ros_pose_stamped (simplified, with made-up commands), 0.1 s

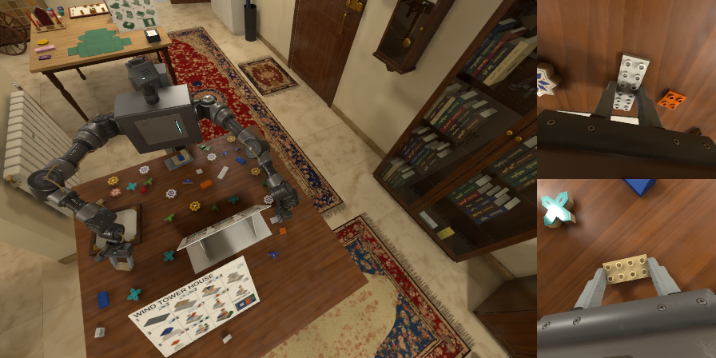R 689 -326 23, 45 -16 -88, -34 -94 0, 62. L 666 457 17, 1 -21 -98, 100 6 0, 31. Base. Camera 1112 202 1156, -52 20 -83, 30 95 5
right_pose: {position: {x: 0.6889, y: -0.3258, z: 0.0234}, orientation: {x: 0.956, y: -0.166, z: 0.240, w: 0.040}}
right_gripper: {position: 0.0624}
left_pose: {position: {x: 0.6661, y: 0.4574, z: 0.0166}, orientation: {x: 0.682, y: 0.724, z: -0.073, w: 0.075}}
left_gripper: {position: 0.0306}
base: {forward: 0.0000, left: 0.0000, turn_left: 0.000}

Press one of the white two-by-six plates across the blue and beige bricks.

right_pose: {position: {x: 0.6835, y: -0.3204, z: 0.0546}, orientation: {x: 0.959, y: -0.144, z: 0.242, w: 0.035}}
right_gripper: {position: 0.0528}
left_pose: {position: {x: 0.6573, y: 0.4582, z: 0.0514}, orientation: {x: 0.681, y: 0.725, z: -0.072, w: 0.077}}
left_gripper: {position: 0.0001}
base: {forward: 0.0002, left: 0.0000, turn_left: 0.000}
